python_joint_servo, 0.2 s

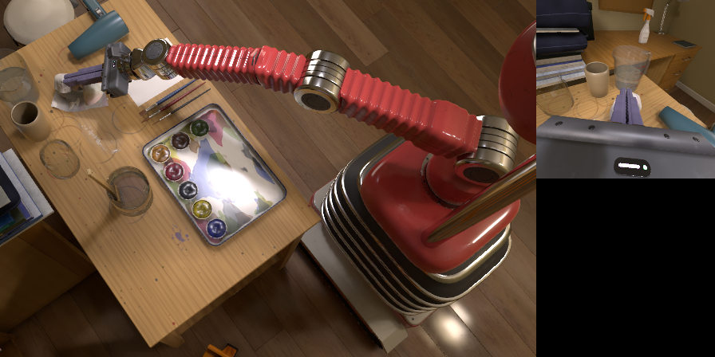R joints -34 76 39 -95 -17 -92, 812 636 833, 55 72 -42, 80 -60 -1, 2. Camera 2 733 2126, 22 -25 -94, -61 -79 7
arm.servo_j([-0.598, 1.318, 0.682, -1.659, -0.295, -1.614])
arm.gripper.move(0.002)

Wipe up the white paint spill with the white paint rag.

arm.servo_j([-0.605, 1.296, 0.778, -1.505, -0.317, -1.794])
arm.gripper.move(0.000)
